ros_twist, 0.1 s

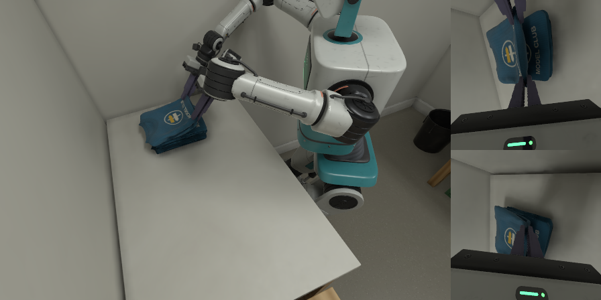R 615 -94 121, 47 36 -80, -66 -47 -59, 8. L 530 27 121, 53 27 -80, -66 -46 -59, 7. Base. Camera 225 717 747, 18 -64 -75, -98 -21 -6

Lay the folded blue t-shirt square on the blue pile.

right_twist: {linear: {x: -0.038, y: -0.022, z: -0.043}, angular: {x: -0.08, y: 0.13, z: -0.03}}
right_gripper: {position: 0.008}
left_twist: {linear: {x: -0.041, y: -0.017, z: -0.045}, angular: {x: -0.08, y: 0.12, z: 0.01}}
left_gripper: {position: 0.004}
cmd_vel: {linear: {x: 0.000, y: 0.000}, angular: {z: 0.00}}
